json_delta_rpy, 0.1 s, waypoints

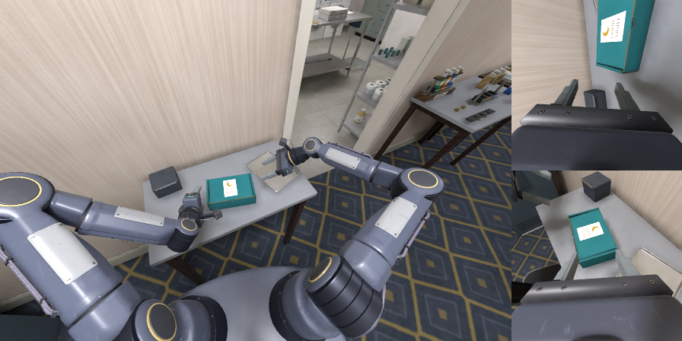R 539 -156 179, 20 76 -62, 97 -25 0, 70. L 460 120 171, 84 -10 -53, -53 6 -85, 69. Base. Head -12 50. Camera 48 -16 790, 62 -13 -77, -20 -98 0

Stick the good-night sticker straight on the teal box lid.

{"done": true}
